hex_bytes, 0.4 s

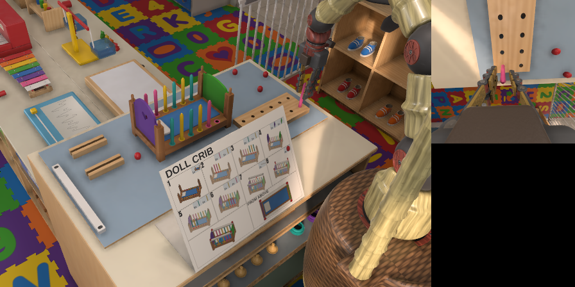R 364 933 1240, 0 100 0, -62 0 78, 30. Base. Camera 1037, 4 70 71, 100 -5 0

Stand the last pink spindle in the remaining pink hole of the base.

8177FE800800800800C5F800800800
